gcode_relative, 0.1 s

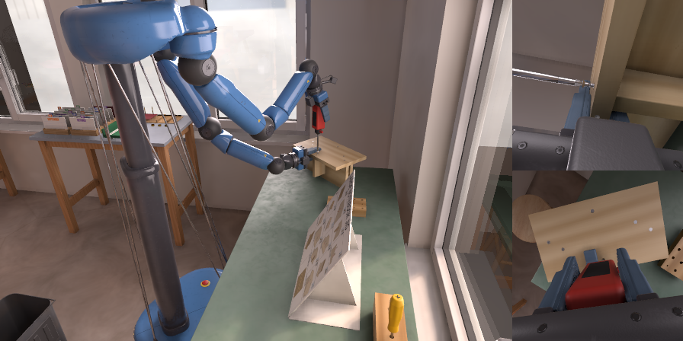R 648 -44 1107, 33 2 -94, 4 -100 0, 46. L 644 -16 932, 100 8 1, 1 0 -100, 19. Base. Camera -248 -1307 1648, 37 81 -46, 90 -44 -6

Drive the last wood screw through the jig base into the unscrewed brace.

T1 G91 G1 X0.0 Y0.0 Z0.0 A0.0 B0.0 C0.0 S36.1
T2 G91 G1 X0.0 Y0.0 Z0.0 A0.0 B0.0 C0.0 S0.0
